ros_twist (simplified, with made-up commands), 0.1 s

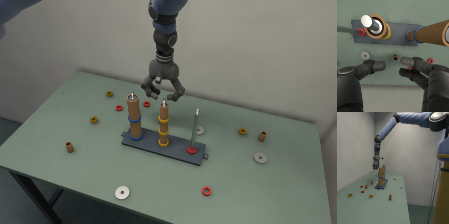R 215 -849 203, 2 2 -100, 87 49 3, 30, tips 0 -27 158, 15 25 160, -15 26 160. Base. Camera -330 -358 859, 51 -49 -71, -68 -74 2

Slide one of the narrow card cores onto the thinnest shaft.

twist: {linear: {x: 0.079, y: -0.054, z: -0.213}, angular: {x: -0.04, y: 0.03, z: 0.00}}
gripper: {position: 0.030}
thumb: {thumb_x: 0.000, thumb_y: 0.000, thumb_z: 0.000}
index: {index_x: 0.000, index_y: 0.000, index_z: 0.000}
middle: {middle_x: 0.000, middle_y: 0.000, middle_z: 0.000}
cmd_vel: {linear: {x: 0.000, y: 0.000}, angular: {z: 0.00}}
